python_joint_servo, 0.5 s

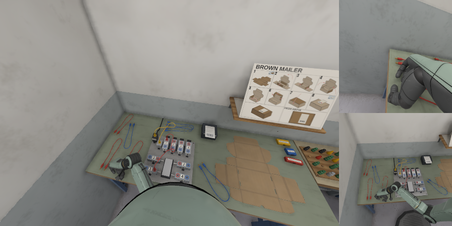R joints -40 -2 100 31 -71 -20, 332 390 22, -30 15 -94, 45 89 0, 14, tips 22 33 129, 23 79 130, 8 52 89, -13 48 80. Torso joints 771. Base. Head 7 46. Camera 110 9 893, 69 8 -72, 11 -99 0
arm.servo_j([-0.701, -0.028, 1.749, 0.536, -1.237, -0.341])
arm.gripper.move(0.014)
arm.move_thumb(0.022, 0.033, 0.129)
arm.move_index(0.023, 0.079, 0.130)
arm.move_middle(0.008, 0.052, 0.089)
arm.move_ring(-0.013, 0.048, 0.080)
torso.move(0.771)
base.move(0.000, 0.000, 0.000)
head.move(0.115, 0.801)

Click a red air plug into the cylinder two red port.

arm.servo_j([-0.671, -0.018, 1.673, 0.569, -1.195, -0.403])
arm.gripper.move(0.013)
arm.move_thumb(0.022, 0.033, 0.128)
arm.move_ring(-0.014, 0.048, 0.080)
